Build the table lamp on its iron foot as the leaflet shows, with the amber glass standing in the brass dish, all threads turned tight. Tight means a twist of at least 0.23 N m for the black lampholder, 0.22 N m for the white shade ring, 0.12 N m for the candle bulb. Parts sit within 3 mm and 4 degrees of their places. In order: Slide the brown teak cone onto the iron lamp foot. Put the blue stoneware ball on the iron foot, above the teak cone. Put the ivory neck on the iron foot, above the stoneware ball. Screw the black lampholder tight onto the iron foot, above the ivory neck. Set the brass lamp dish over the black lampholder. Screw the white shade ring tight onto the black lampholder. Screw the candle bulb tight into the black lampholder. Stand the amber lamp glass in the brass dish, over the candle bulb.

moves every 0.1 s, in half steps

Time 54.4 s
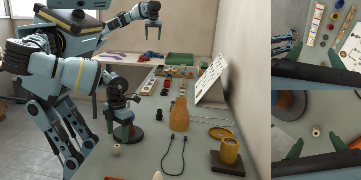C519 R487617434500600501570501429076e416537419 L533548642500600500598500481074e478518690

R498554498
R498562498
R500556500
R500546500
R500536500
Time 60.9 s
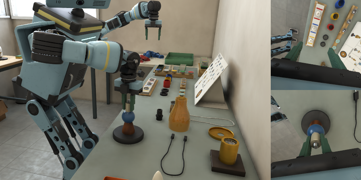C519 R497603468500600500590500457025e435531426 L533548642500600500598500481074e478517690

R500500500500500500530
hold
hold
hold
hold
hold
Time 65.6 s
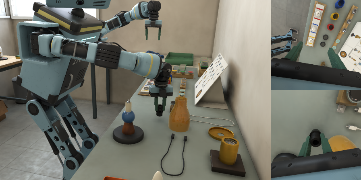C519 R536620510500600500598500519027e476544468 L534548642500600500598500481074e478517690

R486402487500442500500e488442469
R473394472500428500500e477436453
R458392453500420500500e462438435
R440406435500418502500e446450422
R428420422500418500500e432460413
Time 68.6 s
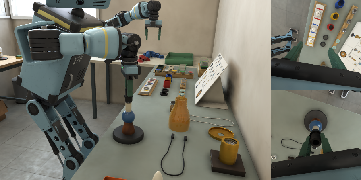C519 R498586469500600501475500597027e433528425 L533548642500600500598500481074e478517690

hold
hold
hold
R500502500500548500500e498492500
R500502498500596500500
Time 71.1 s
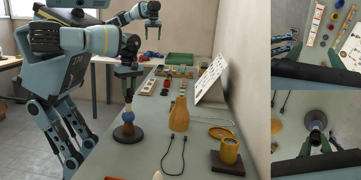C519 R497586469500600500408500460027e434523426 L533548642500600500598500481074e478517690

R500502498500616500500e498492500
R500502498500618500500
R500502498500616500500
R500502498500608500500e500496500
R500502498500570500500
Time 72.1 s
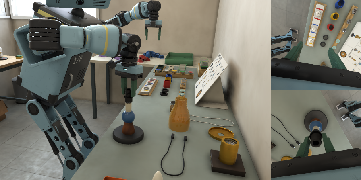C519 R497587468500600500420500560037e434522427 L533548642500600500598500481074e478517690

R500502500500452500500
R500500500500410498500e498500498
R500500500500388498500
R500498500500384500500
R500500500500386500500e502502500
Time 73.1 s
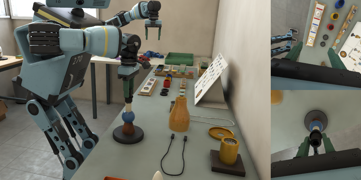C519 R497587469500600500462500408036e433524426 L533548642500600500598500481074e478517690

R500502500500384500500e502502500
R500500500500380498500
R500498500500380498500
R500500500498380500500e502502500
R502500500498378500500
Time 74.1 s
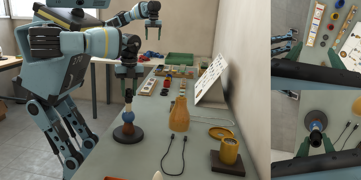C519 R497587468499600500593500536036e434527426 L533548642500600500598500481074e478517690

R500500500500380498500
R500500500500384498500e500504500
R500500500498384500500
R500500500498384500500
R500500500500386500500e500502500
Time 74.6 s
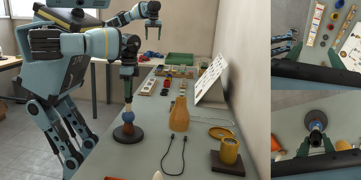C519 R497587469500600499512501599036e434528426 L533548642500600500598500481074e478517690

R500500500500386500500
R500500500500398500500
R500500500500442500500
R500500500500482500500
hold
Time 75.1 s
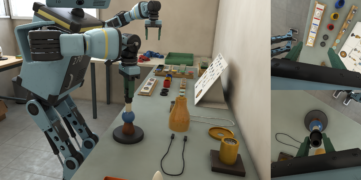C519 R497587469500600500456500590036e434529425 L533548642500600500598500481074e478517690

hold
R500500500500502500464
R500500500500510500500e498492500
R500500500500550500500e498492500
R500500500500592500500
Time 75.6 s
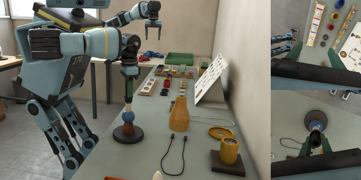C519 R497587469500600500471500596027e434528426 L533548642500600500598500481074e478517690

R500500500500612500500e500498500
R500500500500618500500
R500500500500622500500e498492500
R500500500500620500500
R500500500500620500500
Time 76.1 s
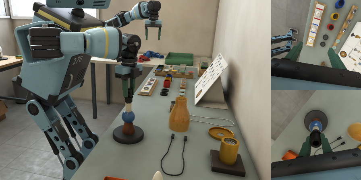C519 R497587469500600499578501563027e434527426 L533548642500600500598500481074e478517690

R500500500500622500500e498494500
R500500500500622500500
R500500500500622500500
R500500500500620500500e498492500
R500500500500620500500
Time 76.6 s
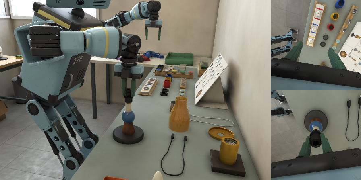C519 R497587469499600500591500457027e434526426 L533549642500600500598500481074e478517690

R500500500500622500500
R502500500500620500500e500498500
R502500500500620500500
R500500500500620500500e496490499
R500500500500622500500
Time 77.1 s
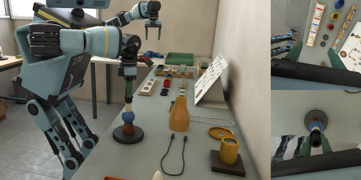C519 R497587469500600500502500400027e434525426 L533548642500600500598500481074e478517690

R500500500500622500500
R500500500500622500500e498494500
R502500500500622500500
R500500500500622500500
R500500498500620500500e498494500
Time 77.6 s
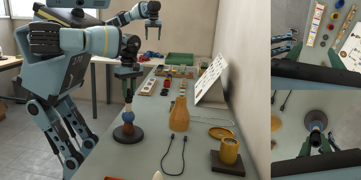C519 R497587469500600500411500454027e433524426 L533548642500600500598500481074e478517690

R500500498500622500500
R500500500500622500500
R500500500500620500500e500492500
R500500500500614500500
R500500500500576500500
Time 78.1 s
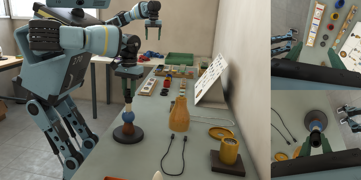C519 R497587469500600500417500555027e433522426 L533548642500600500598500481074e478517690

R500500498500530500500
R500500498500506500500
hold
R500500500500500500510
R500500500500498500509
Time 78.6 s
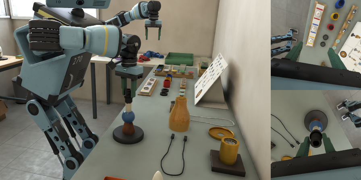C519 R497587469500600500420500561036e433522426 L533548642500600500598500481074e478517690

R500500500500492500500
R500500500500454500500
R500500500500410500500e502500500
R500500500500386500500
R500500500500380500500
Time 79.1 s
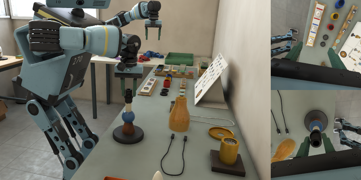C519 R497587469500600500400500498036e433522426 L533548642500600500598500481074e478517690

R500500500500378500500e502502500
R500500500500380500500
R500500500500380500500
R500502500500380500500e498506498
R500500500500380500500
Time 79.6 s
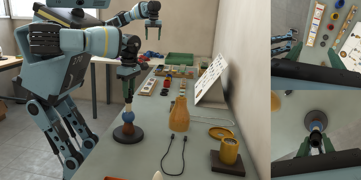C519 R497587468500600500458500409036e433524426 L533548642500600500598500481074e478517690

R500498500500380500500
R500500500500380500500e502504500
R500500500500378500500
R500500500500380498500e500502500
R500500500500380498500
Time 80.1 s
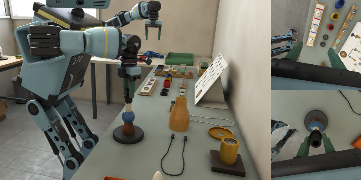C519 R497587468500600500563500423036e434525426 L533549642500600500598500481074e478517690

R500500500500380500500e502504500
R500500500498380500500
R500500500498380500500e500498500
R500500500500378500500
R500500500500380500500
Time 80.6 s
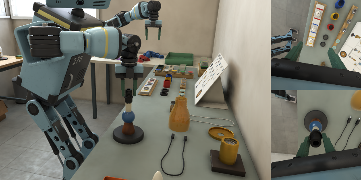C519 R497587469500600500597500523036e434526426 L533548642500600500598500481074e478517690

R500500500500380500500e502506500
R500500500500380500500
R500500500500384498500e498498500
R500500500500384498500
R500498500500384500500
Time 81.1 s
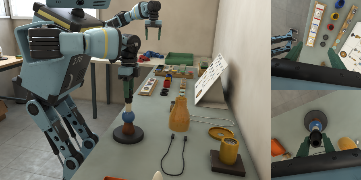C519 R497587469500600500524500597036e433527425 L533548642500600500598500481074e478517690

R500500500498386500500
R500502500500388500500e500500500
R500500500500416500500
R502500500500460500500
hold
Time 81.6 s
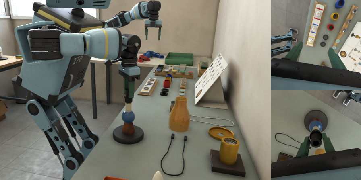C519 R497587469500600500456500590036e434528426 L533548642500600500598500481074e478517690

R500500500
R500498500500502500464
hold
R500500500500504500500
R500500500500532500500
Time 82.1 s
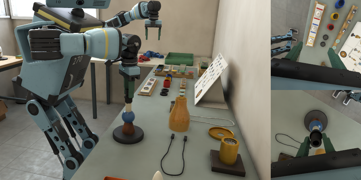C519 R497587469500600500460500591036e434528426 L533548642500600500598500481074e478517690

R500500500500576500500
R500500500500606500500e498494500
R500502500500614500500
R500502500500614500500
R500502500500614500500e500498500
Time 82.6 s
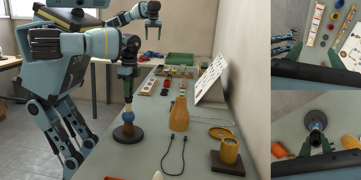C519 R497587468500600500553500585027e434528426 L533548642500600500598500481074e478517690

R500502500500616500500
R500502500500614500500e498494500
R500502502500614500500
R500502502500618500500
R500502502500620500500e498492500
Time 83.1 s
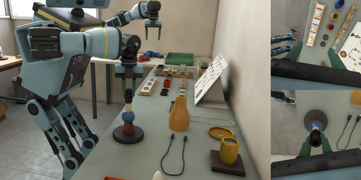C519 R497587468500600500600500494027e434527426 L533548642500600500598500481074e478517690

R500502502500622500500
R500502502502622500500
R500502502502622500500e498494500
R500502502500622500500
R500502502500622500500
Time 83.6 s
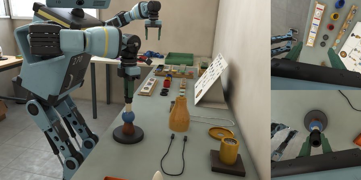C519 R497587469500600500538500407027e434525426 L533548642500600500598500481074e478517690

R502502502502620500500
R502502502502620500500e498494500
R502502500500622500500
R502502500500622500500
R502502500500622500500e498492500
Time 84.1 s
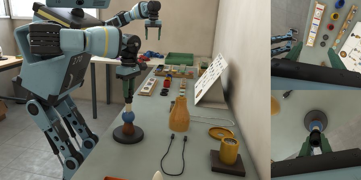C519 R497587469500600500433500425027e434524426 L533548642500600500598500481074e478517690

R502502500500620500500
R502502500500620500500
R502502500500620500500e500496500
R500502500500620500500
R500502500500620500500
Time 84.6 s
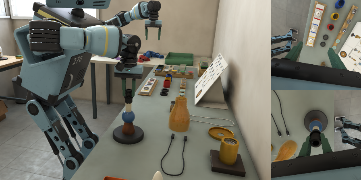C519 R497587469500600500404500527027e434522426 L533548642500600500598500481074e478517690

R500502500500606500500e498494498
R500502500500562500500
hold
hold
R500502500500498500510
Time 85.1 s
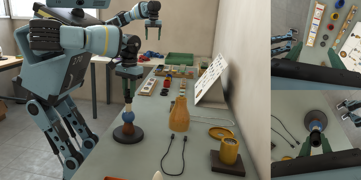C519 R497587469500600500421500562028e434522427 L533548642500600500598500481074e478517690

R500502500500490500509
R500500500500450498500
R500498500500408498500e498502498
R500500500500390500500
R500500500500386500500
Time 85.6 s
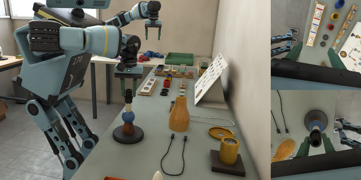C519 R497587469500600500400500500036e433523426 L533548642500600500598500481074e478517690

R500500498500384500500e502504500
R500500498500384500500
R500500500500386500500
R498502500500386500500e502504500
R500500500500384500500
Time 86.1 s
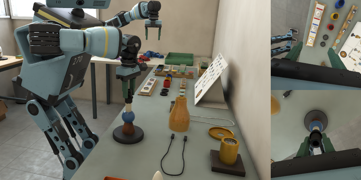C519 R497587468500600500452500412036e433524426 L533548642500600500598500481074e478517690

R500498500500384500500
R500498500500386498500e500502500
R500500500500384498500
R500500500498382500500
R500502500498382500500e502504500
